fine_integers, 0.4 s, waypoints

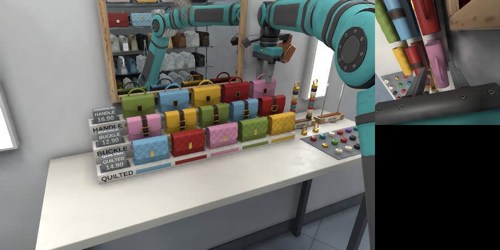R 844 -314 207, 5 0 -100, 100 -3 5, 48. Base. Camera 77 345 436, 84 -37 -40, -41 -91 -1
84359,-31405,20700,22341,21573,468,4802,0,0,0

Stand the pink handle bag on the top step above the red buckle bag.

81025,-29857,28791,22393,21621,376,4802,-12,-1,0
